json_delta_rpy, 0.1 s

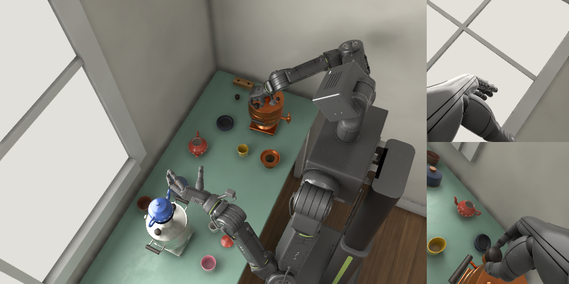R 466 -282 283, -1 -1 -100, 99 13 -1, 13, tips 12 21 104, 13 54 105, 5 38 52, -8 36 47, -18 35 42. L 453 278 639, 68 -73 2, -70 -65 -30, 81, tips 13 10 103, 18 -89 104, 3 -90 105, -11 -90 102, -24 -88 86. Base. Camera 15 737 1748, 31 -44 -84, -89 -45 -9

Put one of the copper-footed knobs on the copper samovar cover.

{"right": {"position": {"x": -0.4, "y": -4.1, "z": -0.3}, "rotation": {"roll": 0.0, "pitch": 0.1, "yaw": 4.0}, "grip": 0.00}, "left": {"position": {"x": -0.1, "y": -0.3, "z": 0.1}}}
